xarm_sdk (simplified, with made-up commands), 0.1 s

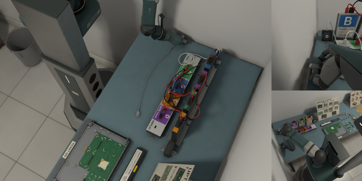R 337 -444 7, 64 -15 -75, -23 -97 0, 4, tips 18 33 106, 19 60 108, 7 45 63. Base. Camera -625 -818 1431, 35 28 -89, 49 -87 -7
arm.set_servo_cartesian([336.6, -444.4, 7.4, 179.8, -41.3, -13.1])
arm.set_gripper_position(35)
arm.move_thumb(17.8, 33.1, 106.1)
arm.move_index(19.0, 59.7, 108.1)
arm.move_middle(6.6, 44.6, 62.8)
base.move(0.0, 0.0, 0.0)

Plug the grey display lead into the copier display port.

arm.set_servo_cartesian([331.6, -443.6, 19.2, 179.8, -40.9, -13.0])
arm.set_gripper_position(0)
arm.move_thumb(17.8, 37.1, 104.1)
arm.move_index(19.0, 53.7, 105.1)
arm.move_middle(6.6, 44.7, 62.7)
